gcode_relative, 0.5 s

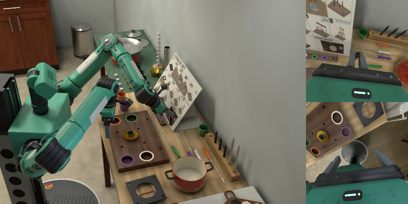R 402 -135 300, 0 0 -100, 0 -100 0, 110. L 676 158 161, 67 23 -70, 33 -94 0, 11. Base. Camera 623 -1348 1309, -2 81 -58, 100 4 2

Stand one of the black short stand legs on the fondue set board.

T2 G91 G1 X-113.9 Y15.7 Z0.6 A0.1 B0.4 C-0.2 S0.0
